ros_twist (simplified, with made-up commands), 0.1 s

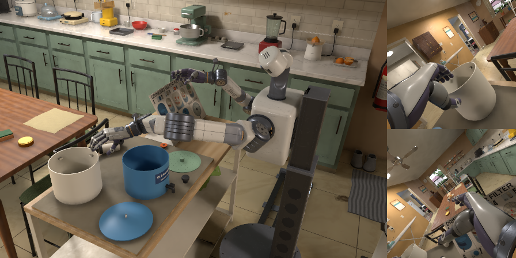R 587 -114 1143, 47 87 -14, 88 -45 15, 96, tips 15 -12 123, 21 106 124, 4 106 125, -13 107 122, -28 104 102. L 653 451 997, 39 42 -82, -55 -60 -58, 59, tips 15 -10 124, 21 -84 125, 4 -84 125, -12 -85 122, -27 -87 109. Base. Camera -215 1355 1776, 38 -79 -49, -89 -45 3

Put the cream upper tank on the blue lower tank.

right_twist: {linear: {x: 0.000, y: 0.000, z: 0.000}, angular: {x: 0.00, y: 0.00, z: 0.00}}
right_gripper: {position: 0.096}
right_thumb: {thumb_x: 0.000, thumb_y: 0.000, thumb_z: 0.000}
right_index: {index_x: 0.000, index_y: 0.000, index_z: 0.000}
right_middle: {middle_x: 0.000, middle_y: 0.000, middle_z: 0.000}
right_ring: {ring_x: 0.000, ring_y: 0.000, ring_z: 0.000}
right_little: {little_x: 0.000, little_y: 0.000, little_z: 0.000}
left_twist: {linear: {x: 0.037, y: 0.026, z: -0.122}, angular: {x: 0.00, y: 0.00, z: 0.00}}
left_gripper: {position: 0.059}
left_thumb: {thumb_x: 0.000, thumb_y: 0.000, thumb_z: 0.000}
left_index: {index_x: 0.000, index_y: 0.000, index_z: 0.000}
left_middle: {middle_x: 0.000, middle_y: 0.000, middle_z: 0.000}
left_ring: {ring_x: 0.000, ring_y: 0.000, ring_z: 0.000}
left_little: {little_x: 0.000, little_y: 0.000, little_z: 0.000}
cmd_vel: {linear: {x: 0.000, y: 0.000}, angular: {z: 0.00}}
